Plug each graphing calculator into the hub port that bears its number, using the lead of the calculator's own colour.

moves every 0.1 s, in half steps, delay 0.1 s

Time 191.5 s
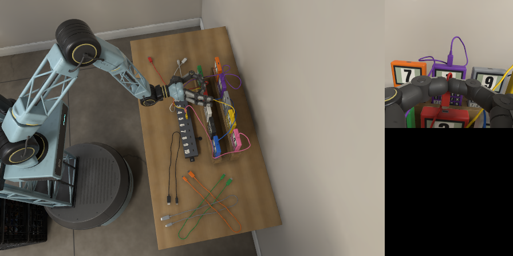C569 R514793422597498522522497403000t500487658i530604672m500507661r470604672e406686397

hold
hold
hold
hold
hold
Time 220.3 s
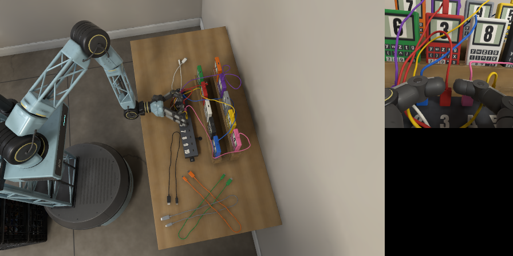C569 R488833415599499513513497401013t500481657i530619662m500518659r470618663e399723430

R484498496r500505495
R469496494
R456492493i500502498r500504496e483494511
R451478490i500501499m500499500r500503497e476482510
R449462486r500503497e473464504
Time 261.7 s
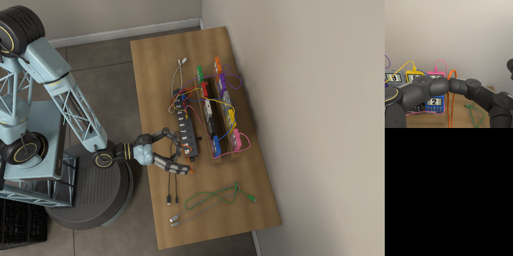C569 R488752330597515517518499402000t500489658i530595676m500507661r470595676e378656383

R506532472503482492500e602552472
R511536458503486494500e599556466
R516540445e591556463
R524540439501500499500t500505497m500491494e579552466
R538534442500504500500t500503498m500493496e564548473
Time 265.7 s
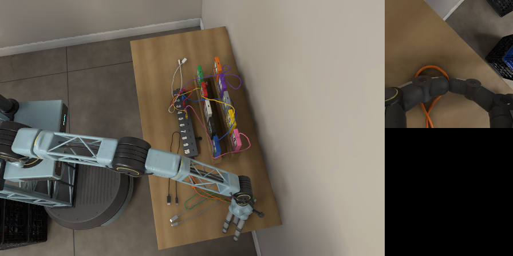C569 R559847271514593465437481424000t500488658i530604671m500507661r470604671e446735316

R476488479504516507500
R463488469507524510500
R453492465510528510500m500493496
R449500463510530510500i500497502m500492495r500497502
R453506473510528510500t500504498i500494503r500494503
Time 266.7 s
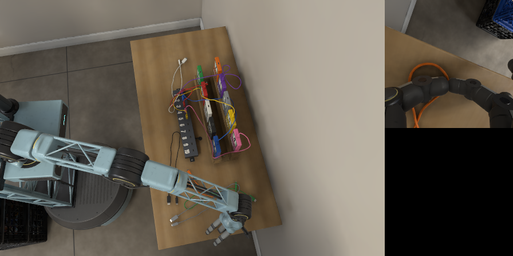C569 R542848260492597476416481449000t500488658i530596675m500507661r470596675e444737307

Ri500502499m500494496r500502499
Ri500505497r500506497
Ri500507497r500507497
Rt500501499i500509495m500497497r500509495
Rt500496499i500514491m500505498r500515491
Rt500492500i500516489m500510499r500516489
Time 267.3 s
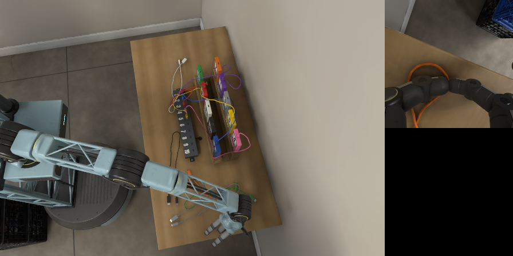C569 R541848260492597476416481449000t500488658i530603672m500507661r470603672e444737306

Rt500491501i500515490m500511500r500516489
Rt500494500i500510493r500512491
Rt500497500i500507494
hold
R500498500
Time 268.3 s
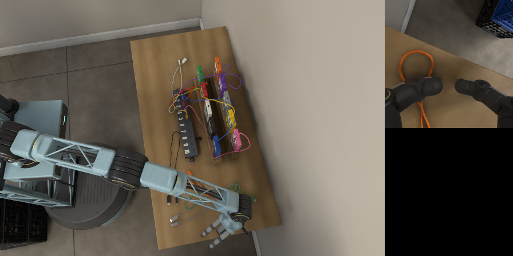C569 R541844260492597476416481449016t500479658i530625657m500519660r470625657e443734305

R493450510
R480458520513502499500
R467470533530502496500
R452480545535500496500
R443488559531498497500
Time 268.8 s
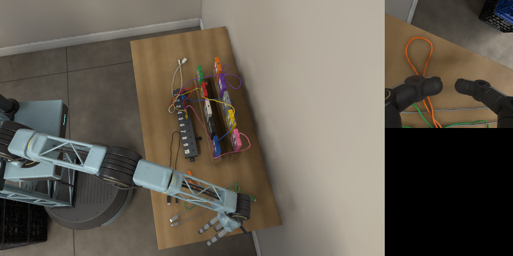C569 R537835265494599486416487448016t500479658i530625657m500519660r470625657e439721303

R436494572521496501500
R431494578510496504500
R428494581504496507500e472432523
R428494583501494507500
R428494581504494507500
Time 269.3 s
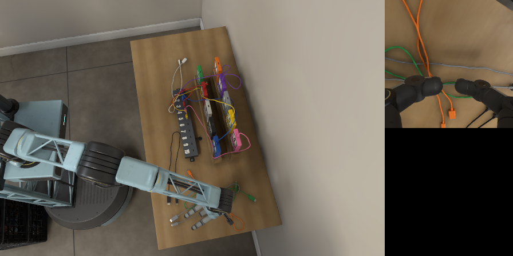C569 R520833284494600501417495444016t500479658i530625657m500519660r470625657e430701302

R429494579506496508500
R441508565507496507500
R456526549508498506500
R477534528507498504500
R490532513e508518489
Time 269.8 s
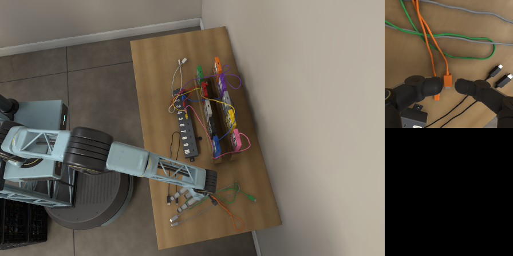C569 R504835303489599506420494441016t500479658i530625657m500519660r470625657e425690308

R497520503501500501500
hold
R500500500
hold
hold
hold
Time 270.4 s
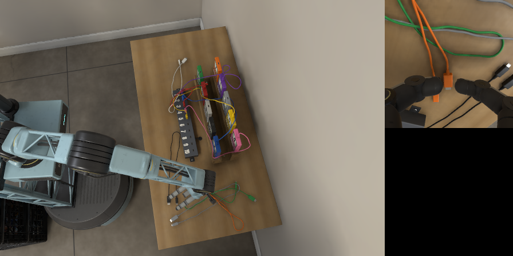C569 R503839305487599507420494440016t500479658i530625657m500519660r470625657e427693307

R496520499501490499500
R492540497503482497500
R492544497501488499500
R496534499
R497524500
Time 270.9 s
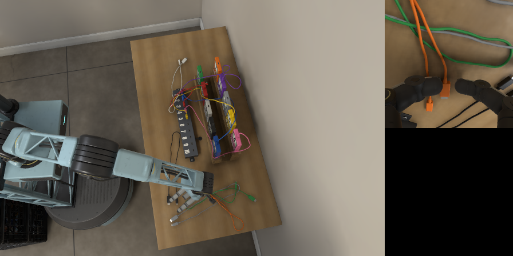C569 R501847304488599507425496433016t500479658i530625657m500519660r470625657e428696305

R499516499
R497508497
R497506497
R499506499
R500506500
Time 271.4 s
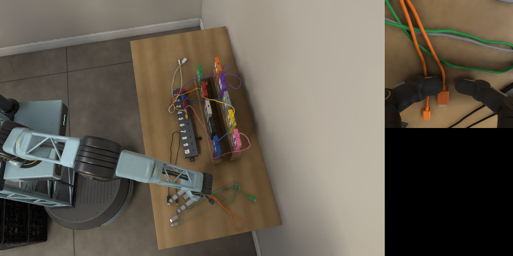C569 R501850304488599507425496434016t500479658i530625657m500519660r470625657e430699305

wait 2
Rt500501501m500498500
Rt500504501m500495500
Rm500495500
Rt500504500m500495500
Rt500504500m500495500
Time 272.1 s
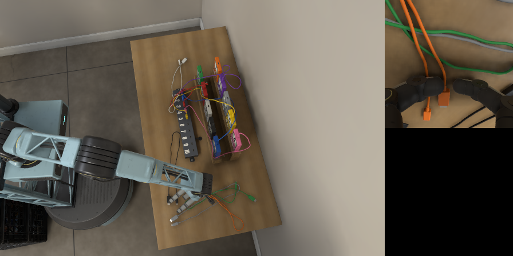C569 R501851304488599507425496434010t500482658i530625657m500515660r470625657e430699305

Rt500504500m500495500
Rt500504500m500495500
Rt500504500m500495500
Rt500504500m500495500
Rt500499500m500497499
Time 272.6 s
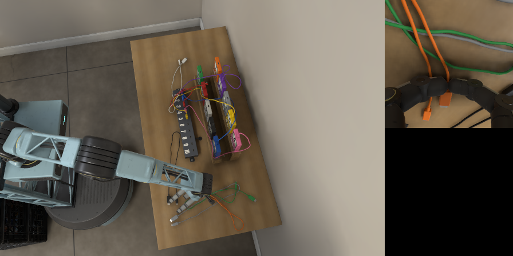C569 R501851304488599507425496434000t500486658i530625657m500508661r470625657e430699305

Rt500502498i500498502m500495497r500499501
Rt500503498i500495505m500494496r500496503
Ri500493506r500494505
R500496500i500492506m500494497r500494505
R500488500497498503500i500495504r500492506
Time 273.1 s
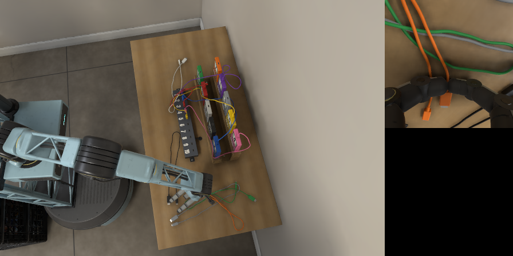C569 R501851304488599507425496434000t500486658i530621661m500507660r470621660e430699305

R500480500493498507500i500494504r500493505
R501476501489498511500i500492505r500493505
R501474501489498514500m500495497r500493505
R501476501489498514500i500492505m500494497r500493505e508506525
R500484500i500494504m500495497r500494504e506504514
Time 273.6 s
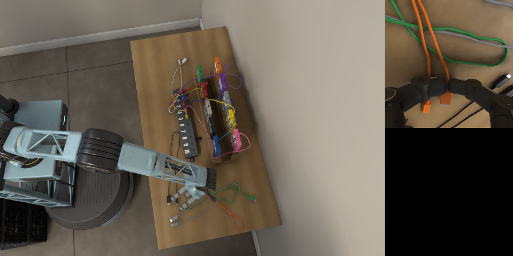C569 R501845304481598501427486433000t500486658i530609668m500507661r470611668e431698311

R500494500497498503500r500497502e501500507
Rr500499500
hold
Ri500501499
Rr500499500
R499488507
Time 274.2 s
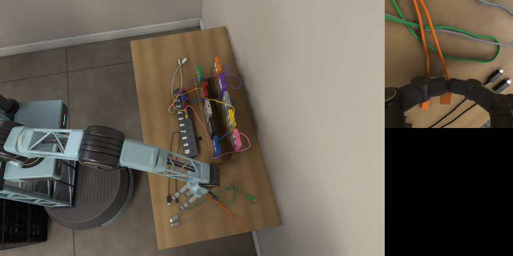C569 R501843304477597497428481433000t500486658i530604672m500507661r470605671e432699313

R499468518
R497440534r500501500
R494416551
R494404565499496496500e459432535
R493406575496486487500r500499500e448422541
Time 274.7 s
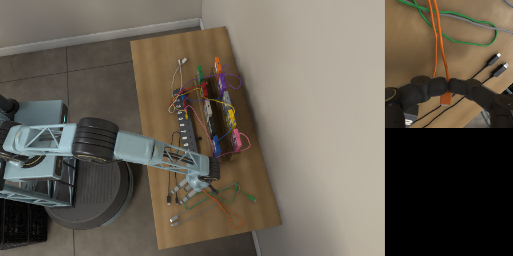C569 R500832311478597497428481433000t500486658i530605671m500507661r470605671e427690318

R492416579496474479500i500499501r500498501
R492426585496462470500r500499500
R490438586496452465500
R490448586499442462500t500504498i500498501m500494496r500499501
R492458585501434459500i500495502m500493496r500496502
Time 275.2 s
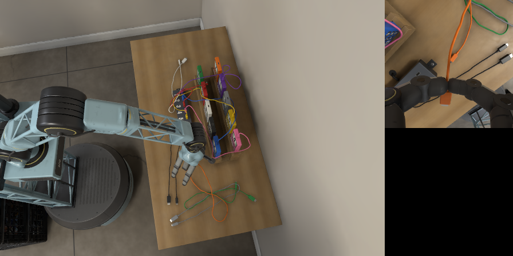C569 R499810333502599490447493416000t500486658i530604672m500507661r470604672e410668330

R492466582506428458500t500505498i500494503m500492496r500494503e434448484
R492476571510432462500i500494503m500491495r500494503
R494484554514446466500t500506497r500495502
R496490544514458469500i500497501m500490494
R494492542516462467500i500498501r500498501
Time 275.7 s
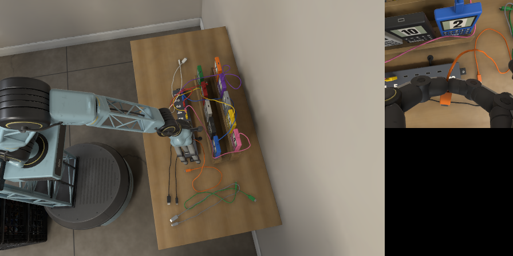C569 R498802353539592507504506400000t500487658i530597675m500507661r470597675e394655327

R496496547518468462500r500499501e497508441
R496500547520476458500e508514455
R494504542518490456500e520516486
R493508538516504459500e534522506
R494514531513514462500e547530518
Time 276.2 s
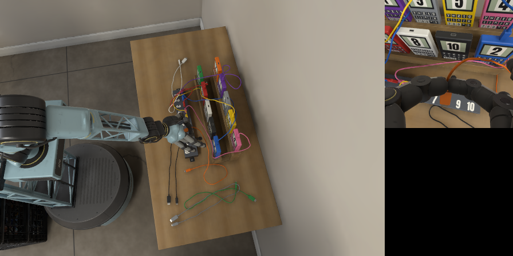C569 R497800366564571531533511406000t500487658i530595676m500507661r470595676e394657318

R496520524508518463500e558538533
R496524521503520463500e569550544
R496528521500520463500e578562549
R496536518499518465500e586578555
R497548517497512466500e592592569
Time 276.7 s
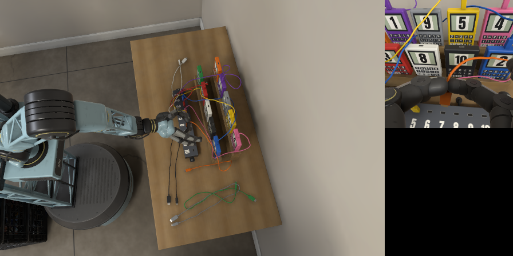C569 R496804374587543523523506403000t500487658i530595676m500507661r470595676e409667327

R497556517496508465500e592604583
R496564516496506470500e583610581
R497574511499504482500e571606554
R499572504499502490500
R500558500
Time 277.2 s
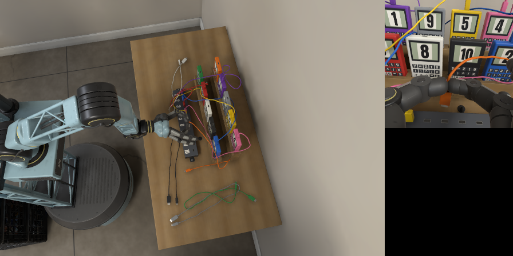C569 R495818379597519517518497402000t500487658i530595676m500507661r470595676e430692344

R500536500t500504498i500499500m500493496
R500516500t500503498i500501499m500495497r500502499
Ri500505498r500505497
Ri500508497r500507497
Ri500507497r500507497
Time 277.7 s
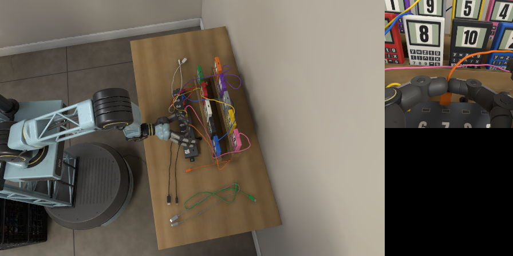C569 R495827379597517517517496402000t500487658i530596675m500507661r470596675e435702346

R501502499500496500500i500504498r500505498
R500506497500492500500i500503498
R499508493500488500500r500501499
R497510494499486501500r500501499
R499510496499488501500
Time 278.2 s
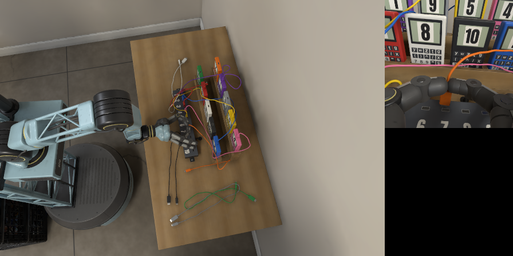C569 R495828379596517522523496403000t500487658i530604672m500507661r470604672e436702344

R501508499
R503508500
R503506500
R503506500
R501506499
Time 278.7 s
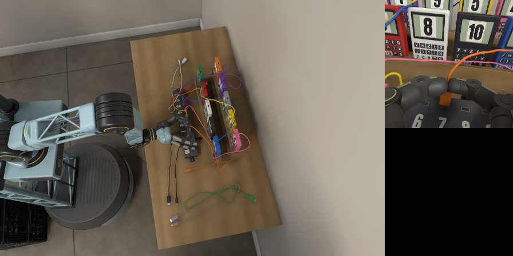C569 R496830378595518526528496404000t500487658i530605671m500507661r470605671e437704343

R500506500
hold
R500502500t500504498i500498501m500493496r500498501
Ri500495502r500495503
Rt500505497i500494503m500492495r500493503
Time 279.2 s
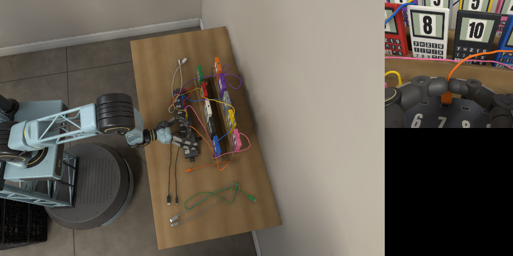C569 R496831378595518526528496404000t500486658i530604672m500507661r470604672e437705343

Rt500506497i500494503m500491495r500494503
Ri500495503m500490494r500495502
hold
R500498500r500498501
R500494500
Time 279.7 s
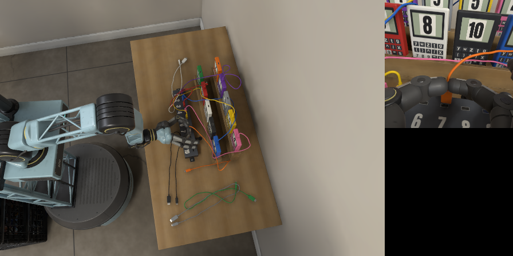C569 R496831378595518526528496404000t500487658i530596676m500507661r470596675e437705343

R497494500i500499500r500499501
R494496503t500504498m500493496r500499501
R494498503t500503498i500503499m500495497r500502499
R496500501i500506497r500505497
R497502500i500507497r500507496
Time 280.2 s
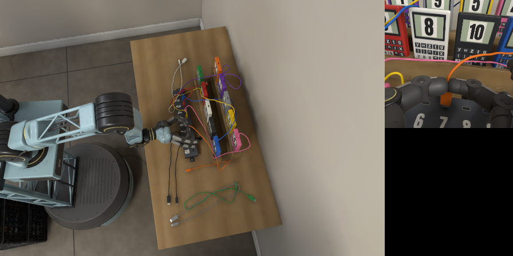C569 R495830379595518526528496404000t500487658i530597675m500507661r470596676e437704343

R500506500i500506497r500506497
R500506500r500505498
R500506500
R500506500i500502499
R501508501t500504498i500500499m500493496r500499500
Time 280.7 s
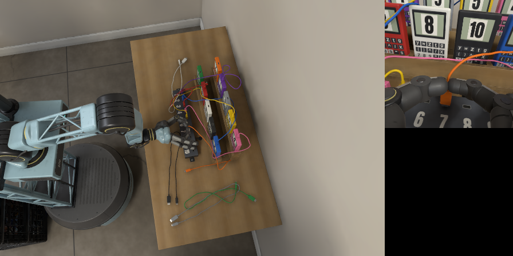C569 R495831379595518526528496404000t500487658i530604672m500508661r470605672e437705343

Ri500497501r500497502
R501506499500500500500t500505497i500495502m500492495r500495503
R501504499i500494503m500491495r500494503
R503504500t500506496i500495503m500490494r500496502
Ri500496502r500497501
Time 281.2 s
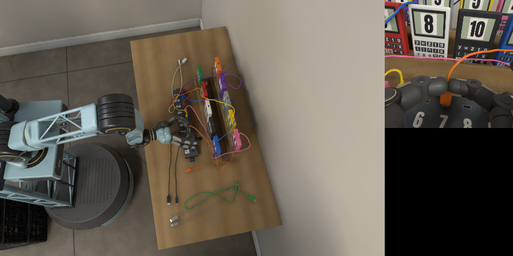C569 R495832379595518527528496404000t500486658i530598674m500507661r470599675e438706343

R503504500r500497501
Ri500498501r500497501
hold
hold
R500496500
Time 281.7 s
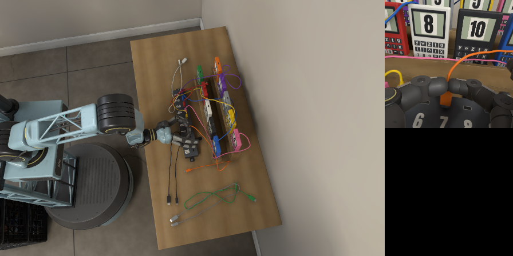C569 R496832379595518527528496404000t500487658i530595676m500507660r470595676e438706343

R500488500
R500482500t500505497m500491495
R500482500t500504498m500494497
R500490500t500503498i500504498m500495497r500504498
Ri500506497r500506497
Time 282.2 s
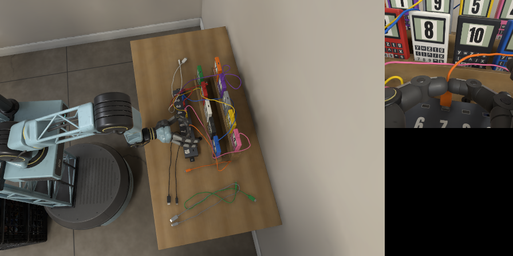C569 R496828379595518526528496404000t500487658i530595676m500507661r470595676e436702343

Ri500507496r500507497
Ri500506497r500506497
hold
hold
R500500500503496494500
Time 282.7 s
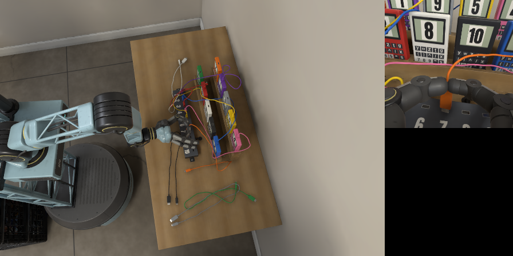C569 R496828379595518526528496404000t500487658i530604672m500507660r470603672e436702343

R501502499506492489500e516530499
R503504497508488483500
R504504499508486480500i500501500r500501500
R503504497508488480500
R501502499507490484500t500504498i500498501m500494497r500498501
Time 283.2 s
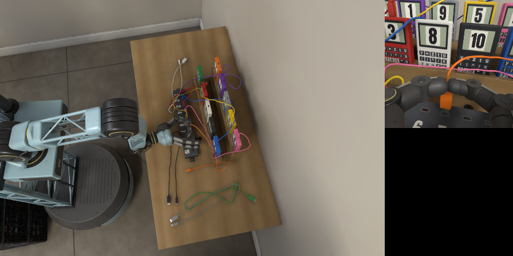C569 R496829379593504536536497407000t500487658i530605672m500507660r470605671e440710341

R500502500506492489500t500503498m500495497
hold
hold
Ri500501499r500501499
Ri500502499r500502499
hold
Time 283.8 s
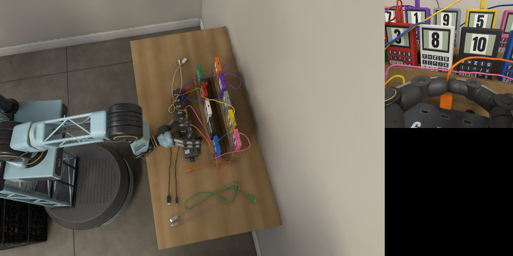C569 R496829379592497540540497408000t500487658i530603672m500507660r470603672e442717340

R499504499
R496510499
R497512497
R500508500
R504506501
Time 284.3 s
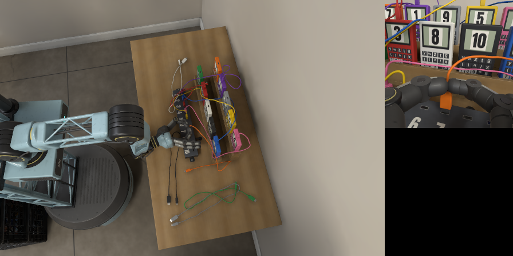C569 R496831378592497540540497408000t500487658i530604672m500507660r470604672e443718340

R506506503
R504506501
R501506501
hold
Ri500499500m500494497r500499500
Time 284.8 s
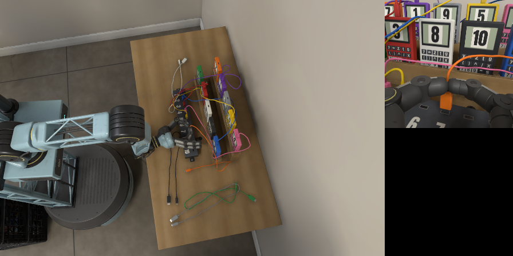C569 R497832379592497540540497408000t500487658i530604672m500507660r470604672e444720340

R499504499t500504498i500496502r500496502
Ri500494503m500492496r500494503
Rt500505497i500494503m500491495r500494503
R497504497t500508495i500496502m500488492r500496502
R493504496t500509495i500497501m500486491r500497501
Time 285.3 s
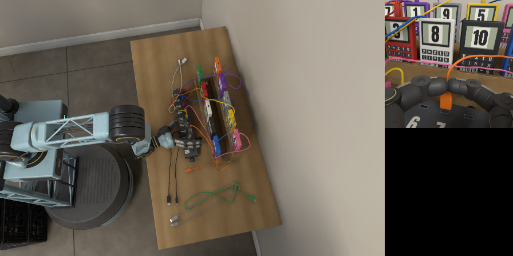C569 R497832379592497540540497408000t500487658i530598675m500507661r470598675e444720340

R492508494i500498501r500498501
R494516494i500498501r500498501
R494520494
R496524496
R497526497
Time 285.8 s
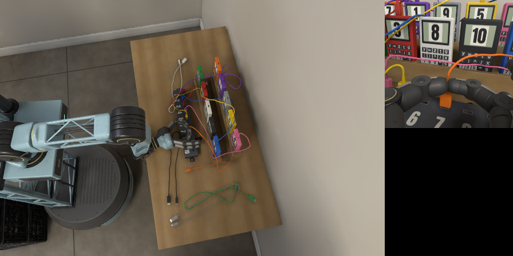C569 R495834378592496540540497408000t500487659i530595676m500507661r470595676e444722340

R499526499
R499530499
hold
R500520497
R500508497e500502503
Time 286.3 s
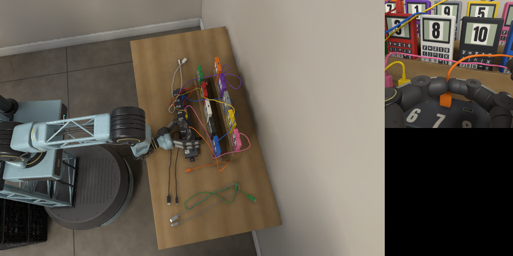C569 R495834378591497540540496409000t500487659i530595676m500507661r470595676e444722340

R500504497501502501500
hold
R499504499
hold
Rt500510494
R499502499t500508495i500503499m500488492r500503499
R499498499t500501497i500515492m500498496r500506497
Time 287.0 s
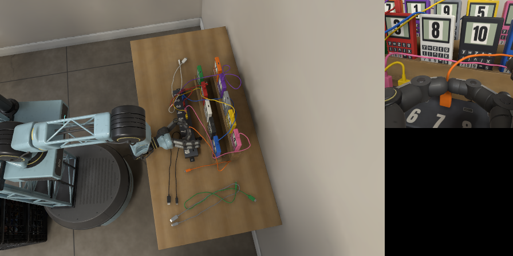C569 R495834378592497540540497408000t500487659i530596676m500507661r470596676e444722340

R497496497t500495499i500523486m500509499r500519489
R497494497t500493500i500521486m500512500r500518489
R494496497t500493500i500515488m500511501r500517489
R490500496i500509493r500513490
R477498489t500498500m500502500r500510492
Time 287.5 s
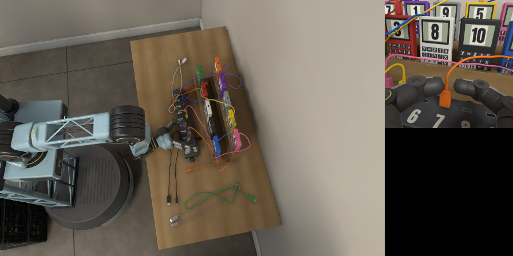C569 R495833378592497540539497408014t500480658i530621660m500518660r470617663e444721340

R463496483
R456492479
R455488475
R462486467499504510500e490468487
R473486462493510527500e472426486
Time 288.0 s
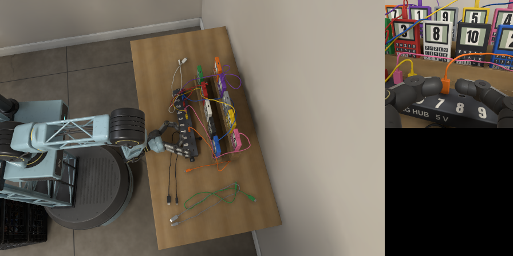C569 R484831372592498539539497408017t500479658i530624657m500519660r470624657e444720337

R489488460489514537500e456398467
R506494463489516542500e446388452
R516498465490516544500e438386466
R518498465490514544500
R518498465490514544500
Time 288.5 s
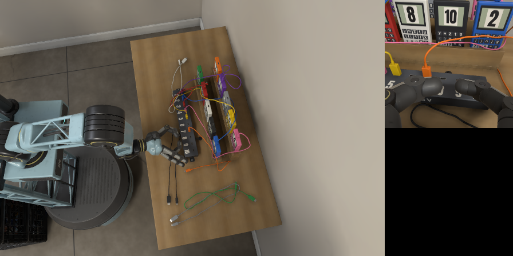C569 R484830362591533525526502403017t500479658i530624657m500519660r470625657e432696329

R523498460492516545500
R523498458493516544500
R524498456493516544500
R524500453493516544500
R525500455496514544500
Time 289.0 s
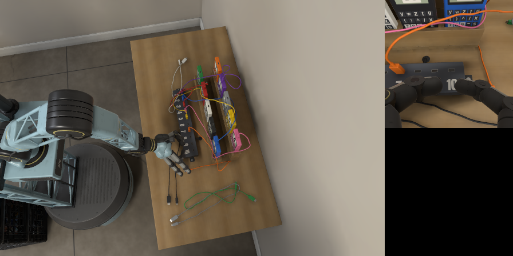C569 R489830350574567510510504401017t500479658i530624657m500519660r470625657e416674329

R525502455496514544500
R524502456496514544500
R521502462497514545500
R521502462499514544500
R523502463497512545500
